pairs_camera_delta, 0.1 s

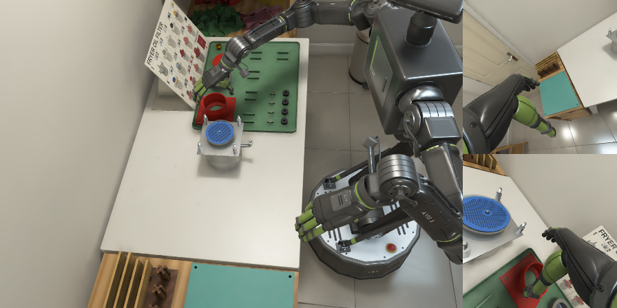R -63 -211 1591, 1 60 80, -94 28 -19, 96, tips 15 -21 118, 21 114 119, 4 115 120, -13 116 116, -28 112 97. L 211 149 935, 10 56 82, 99 -10 -5, 96, tips 15 12 123, 21 -106 124, 4 -106 125, -13 -107 122, -28 -104 102. Base. Camera 2087, -9 -57 -82

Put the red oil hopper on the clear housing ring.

R: position x=-4 y=-22 z=+49 rotation rx=-0.6 ry=-2.7 rz=-0.5 thumb thumb_x=+0 thumb_y=+0 thumb_z=+0 index index_x=+0 index_y=+0 index_z=+1 middle middle_x=+0 middle_y=+0 middle_z=+0 ring ring_x=+0 ring_y=+0 ring_z=+0 little little_x=+0 little_y=+0 little_z=+0 | L: position x=+0 y=+0 z=+0 | base forward=+0 left=+0 turn_left=+0.0
